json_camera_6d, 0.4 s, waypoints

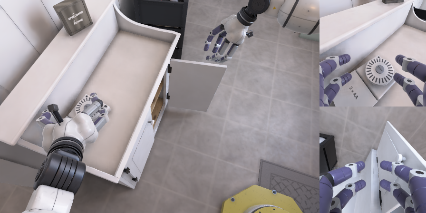R 297 -298 1117, -39 44 81, 9 89 -45, 39, tips 29 -32 234, 29 32 234, -29 32 234, -29 -33 234. L -310 13 746, -25 -43 87, 94 -32 11, 122, tips 29 74 234, 29 -74 234, -29 -74 234, -29 74 235. Camera 1432, -1 -45 -89
{"right": {"position": [0.297, -0.298, 1.117], "rotation": [0.915, 0.104, 0.390, 0.089, 0.891, -0.446], "gripper": 0.039, "thumb": [0.029, -0.032, 0.234], "index": [0.029, 0.032, 0.234], "middle": [-0.029, 0.032, 0.234], "ring": [-0.029, -0.033, 0.234]}, "left": {"position": [-0.310, 0.013, 0.746], "rotation": [-0.231, -0.845, -0.483, 0.940, -0.321, 0.113], "gripper": 0.122, "thumb": [0.029, 0.074, 0.234], "index": [0.029, -0.074, 0.234], "middle": [-0.029, -0.074, 0.234], "ring": [-0.029, 0.074, 0.235]}}

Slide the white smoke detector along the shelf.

{"right": {"position": [0.297, -0.298, 1.117], "rotation": [0.915, 0.104, 0.391, 0.089, 0.890, -0.446], "gripper": 0.040, "thumb": [0.029, -0.033, 0.234], "index": [0.029, 0.033, 0.235], "middle": [-0.029, 0.033, 0.235], "ring": [-0.029, -0.032, 0.235]}, "left": {"position": [-0.299, -0.018, 0.760], "rotation": [-0.109, -0.770, -0.629, 0.977, -0.200, 0.076], "gripper": 0.122, "thumb": [0.029, 0.074, 0.234], "index": [0.029, -0.074, 0.234], "middle": [-0.029, -0.074, 0.235], "ring": [-0.029, 0.074, 0.234]}}
